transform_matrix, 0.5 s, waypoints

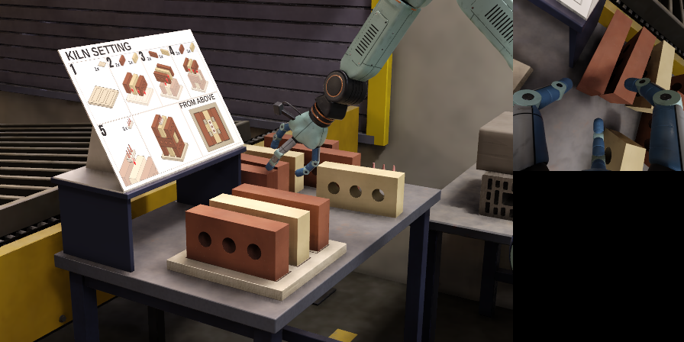R 593 78 130, 64 4 -76, 7 -100 0, 86, tips 0 -51 146, 44 26 147, -44 25 147. Base. Camera -407 1524 633, 57 -77 -29, -80 -60 0
matrix: 0.761 0.067 0.645 0.593 0.051 -0.998 0.044 0.078 0.646 -0.001 -0.763 0.130; gripper: 0.086; thumb: 0.000 -0.051 0.146; index: 0.044 0.026 0.147; middle: -0.044 0.025 0.147
base: 0.000 0.000 0.000

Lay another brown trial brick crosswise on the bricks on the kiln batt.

matrix: 0.760 0.068 0.647 0.639 0.051 -0.998 0.045 0.082 0.649 -0.002 -0.761 0.074; thumb: 0.000 -0.052 0.146; index: 0.044 0.025 0.146; middle: -0.045 0.026 0.147
